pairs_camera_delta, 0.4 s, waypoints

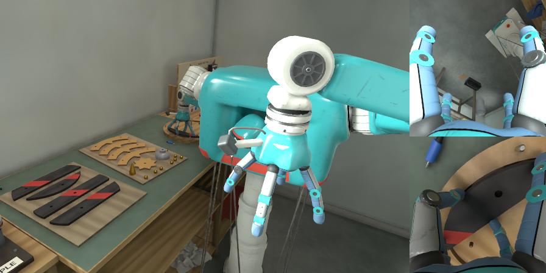R -138 -26 1564, -14 95 29, 48 -19 85, 51, tips 0 -32 123, 87 0 116, 0 33 123, -87 0 116. L 106 103 435, -7 91 40, -89 -24 39, 126, tips 0 73 123, 73 0 123, 0 -73 123, -73 0 123. Base. Camera 1504, 7 -91 -40

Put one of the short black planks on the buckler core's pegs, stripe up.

R: position x=-1 y=+7 z=+3 rotation rx=+0.0 ry=+0.0 rz=+0.0 grip=-15 thumb thumb_x=+0 thumb_y=+14 thumb_z=-4 index index_x=-4 index_y=+0 index_z=+3 middle middle_x=+0 middle_y=-21 middle_z=-7 ring ring_x=+5 ring_y=+0 ring_z=+3 | L: position x=+0 y=+0 z=+0 | base forward=+0 left=+0 turn_left=+0.0
